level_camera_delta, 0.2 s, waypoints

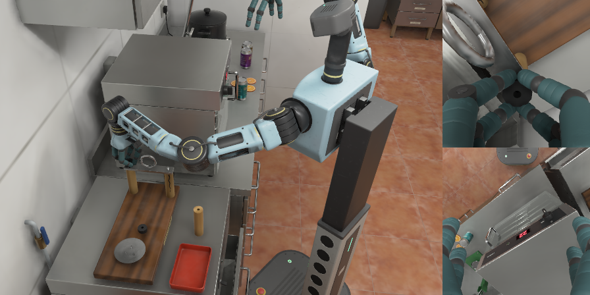R 157 584 1404, 0 100 0, -67 0 -74, 112, tips 19 -66 131, 19 66 131, -19 66 131, -19 -66 131. L -311 995 1129, 7 100 0, -66 4 -75, 0, tips 19 9 130, 19 -7 131, -19 -6 131, -19 7 131. Base. Camera 1178, 1 64 77, 100 -1 0

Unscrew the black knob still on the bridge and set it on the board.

R500500500 L500499499494426500500t499494498i500514493m500514494r500487494 B500500500
